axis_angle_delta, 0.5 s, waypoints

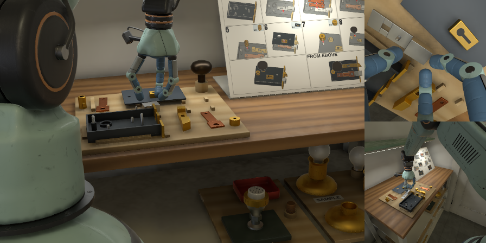R 555 -53 53, -4 6 -100, 52 -85 -7, 29, tips 0 -40 146, 13 7 147, -10 6 147. Base. Camera -511 -247 424, 92 12 -38, 12 -99 -3

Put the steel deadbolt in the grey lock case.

position: 0.0 0.0 0.0; rotation: 0.40 -0.20 -0.90 0.2; gripper: 3.3; thumb: 0.0 -1.0 0.0; index: -0.3 -0.1 -0.1; middle: 0.0 0.0 0.0
base: 0.0 0.0 0.0
